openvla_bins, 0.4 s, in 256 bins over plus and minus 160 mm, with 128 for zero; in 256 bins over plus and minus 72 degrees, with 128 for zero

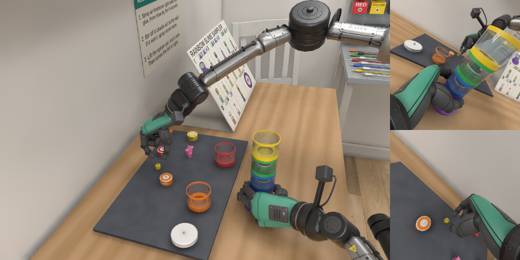R -102 68 854, 4 85 53, -99 -5 16, 10, tips 15 29 125, 15 64 125, 6 43 75, -10 40 66, -22 39 60. L 155 137 749, -1 -19 98, 100 -6 -1, 39, tips 15 -16 124, 23 -69 125, 6 -73 125, -10 -44 55, -22 -42 51. Base. Camera 558, -4 -85 -53

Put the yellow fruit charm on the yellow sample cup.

127 146 138 129 128 128 27 128 128 128 128 128 128 128 128 128 128 128 128 128 128 128 128 128 128 128 128 128 65 128 128 128 128 128 128 128 128 128 128 128 128 128 128 128 128 128 128
